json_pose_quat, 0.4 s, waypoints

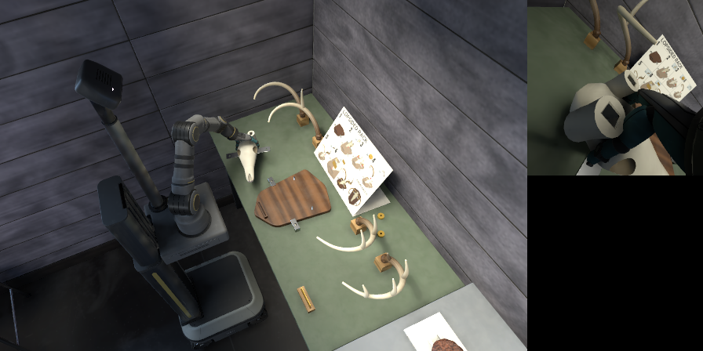R 417 328 118, -1 -2 -100, 96 -28 0, 81, tips 14 -11 103, 19 91 102, 4 93 103. Base. Camera 151 -884 1460, 16 59 -79, 92 -38 -9
{"arm": {"position": [0.417, 0.328, 0.118], "rotation": [0.005, 0.799, 0.601, -0.008], "gripper": 0.081, "thumb": [0.014, -0.011, 0.103], "index": [0.019, 0.091, 0.102], "middle": [0.004, 0.093, 0.103]}, "base": [0.000, 0.000, 0.000]}

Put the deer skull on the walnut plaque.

{"arm": {"position": [0.468, 0.184, 0.138], "rotation": [0.009, 0.923, 0.383, -0.016], "gripper": 0.075, "thumb": [0.012, 0.022, 0.104], "index": [0.018, 0.067, 0.106], "middle": [0.004, 0.074, 0.105]}}
